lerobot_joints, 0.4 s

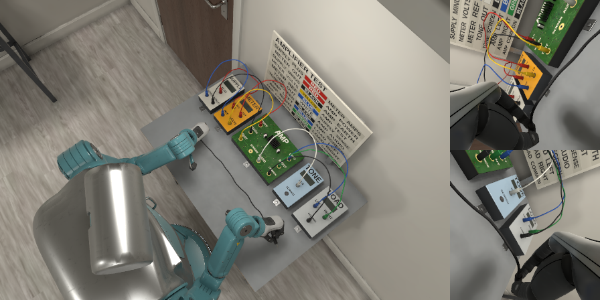R joints 12 -1 -24 124 -37 -104 3, 411 -213 116, -9 -45 -89, 99 -12 -4, 1, tips 15 36 123, 16 59 125, 7 45 63. L joints 11 9 -19 129 -27 -105 5, 407 262 117, -8 45 -89, -99 -12 3, 1, tips 15 -36 124, 16 -58 125, 7 -45 63. Torso joints 340. Base. Camera 183 -246 1348, 21 29 -93, 81 -59 0
{"right_j1.pos": 11.7, "right_j2.pos": -1.0, "right_j3.pos": -23.7, "right_j4.pos": 124.4, "right_j5.pos": -37.0, "right_j6.pos": -104.3, "right_j7.pos": 3.0, "right_grip.pos": 1, "right_thumb_x.pos": 15.2, "right_thumb_y.pos": 36.0, "right_thumb_z.pos": 123.5, "right_index_x.pos": 15.7, "right_index_y.pos": 59.0, "right_index_z.pos": 124.9, "right_middle_x.pos": 6.5, "right_middle_y.pos": 44.8, "right_middle_z.pos": 62.9, "left_j1.pos": 10.9, "left_j2.pos": 8.9, "left_j3.pos": -19.5, "left_j4.pos": 128.7, "left_j5.pos": -27.0, "left_j6.pos": -105.0, "left_j7.pos": 5.1, "left_grip.pos": 1, "left_thumb_x.pos": 15.3, "left_thumb_y.pos": -35.5, "left_thumb_z.pos": 123.8, "left_index_x.pos": 15.8, "left_index_y.pos": -58.3, "left_index_z.pos": 125.2, "left_middle_x.pos": 6.9, "left_middle_y.pos": -45.0, "left_middle_z.pos": 63.0, "t1.pos": 340.5, "forward.pos": 0.0, "left.pos": 0.0, "turn_left.pos": 0.0}

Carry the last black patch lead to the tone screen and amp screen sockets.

{"right_j1.pos": 26.4, "right_j2.pos": -1.1, "right_j3.pos": -14.4, "right_j4.pos": 116.7, "right_j5.pos": -19.4, "right_j6.pos": -111.0, "right_j7.pos": 11.9, "right_grip.pos": 0, "right_thumb_x.pos": 15.3, "right_thumb_y.pos": 39.5, "right_thumb_z.pos": 122.3, "right_index_x.pos": 16.7, "right_index_y.pos": 54.1, "right_index_z.pos": 123.8, "right_middle_x.pos": 6.6, "right_middle_y.pos": 44.8, "right_middle_z.pos": 64.9, "left_j1.pos": 24.7, "left_j2.pos": 1.2, "left_j3.pos": -7.7, "left_j4.pos": 119.6, "left_j5.pos": -16.3, "left_j6.pos": -109.8, "left_j7.pos": 6.3, "left_grip.pos": 0, "left_thumb_x.pos": 16.2, "left_thumb_y.pos": -40.3, "left_thumb_z.pos": 122.7, "left_index_x.pos": 16.1, "left_index_y.pos": -53.8, "left_index_z.pos": 123.9, "left_middle_x.pos": 6.9, "left_middle_y.pos": -44.0, "left_middle_z.pos": 65.0, "t1.pos": 340.1, "forward.pos": 0.0, "left.pos": 0.1, "turn_left.pos": 0.0}
